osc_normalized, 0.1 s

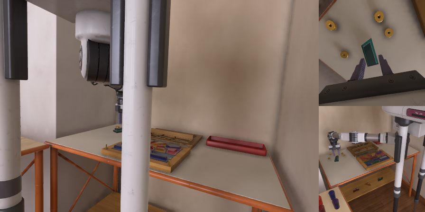R 869 288 62, 0 -1 -100, -52 -85 1, 39. Base. Camera -155 -274 297, 95 29 -10, 30 -95 6

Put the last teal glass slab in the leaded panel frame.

[-0.001, 0.003, -0.005, 0.000, 0.000, 0.000, 0.29, 0.000, 0.000, 0.000]
